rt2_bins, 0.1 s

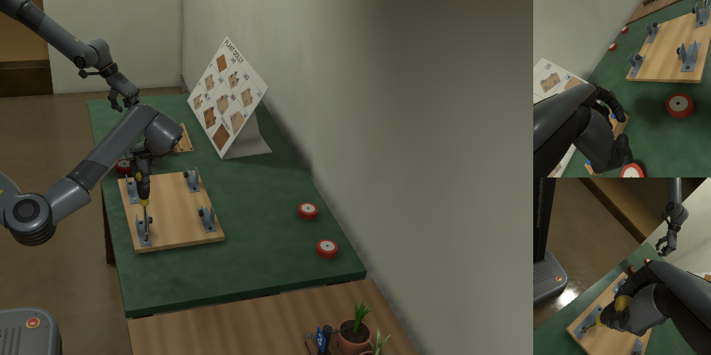R 529 -139 1044, 1 -2 -100, -34 94 -2, 24, tips 20 27 126, 25 67 126, 6 67 121, -14 43 56. L 495 373 946, 1 1 -100, -86 50 0, 8, tips 17 -29 107, 25 -64 109, 6 -44 75, -13 -40 67. Base. Camera 484 -1478 2022, 22 78 -58, 97 -20 9

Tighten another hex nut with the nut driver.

0 127 127 128 128 128 128 232 128 128 128 128 128 128 128 128 128 128 128 128 128 128 128 128 128 128 233 128 128 128 128 128 128 128 128 128 128 128 128 128 128 128
